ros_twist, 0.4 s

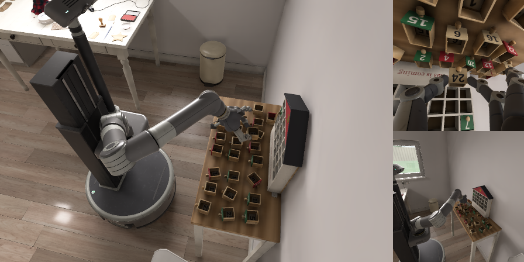R 688 93 110, 63 20 -75, -25 97 4, 40, tips 0 -34 176, 30 108 170, 0 30 178, -30 108 169. Base. Camera 627 -616 1050, -14 56 -81, 97 24 -1

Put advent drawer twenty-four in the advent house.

twist: {linear: {x: 0.063, y: -0.220, z: 0.024}, angular: {x: 0.01, y: -0.03, z: -0.02}}
gripper: {position: 0.026}
thumb: {thumb_x: 0.000, thumb_y: 0.000, thumb_z: 0.000}
index: {index_x: 0.000, index_y: 0.000, index_z: 0.000}
middle: {middle_x: 0.000, middle_y: 0.000, middle_z: 0.000}
ring: {ring_x: 0.000, ring_y: 0.000, ring_z: 0.000}
cmd_vel: {linear: {x: 0.000, y: 0.000}, angular: {z: 0.000}}
